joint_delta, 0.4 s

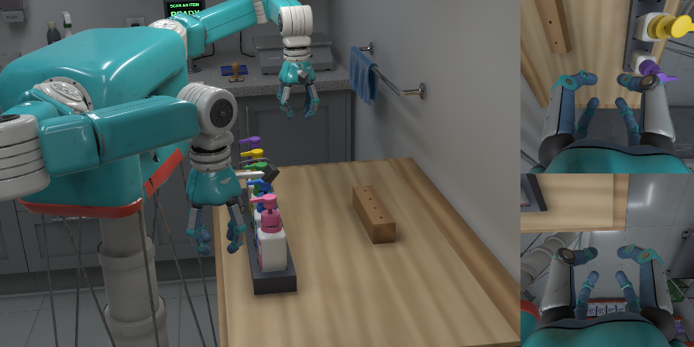R joints 60 91 -51 132 -81 88 -5, 331 -349 241, 1 0 -100, -49 -87 -1, 41, tips 0 -27 123, 28 0 123, 0 27 123, -28 0 123. L joints 82 75 -68 126 -78 88 -47, 360 257 260, 0 -1 -100, -45 -89 1, 41, tips 0 27 123, 27 0 123, 0 -27 123, -27 0 123. Torso joints 534. Base. Camera 609 -1228 730, -21 90 -38, 98 21 -5

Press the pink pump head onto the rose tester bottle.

R500499500500499500500501i500500500m500500500r500500499 L445624486493489464358501t500499500i500500500m500499500r499500500 B500500500
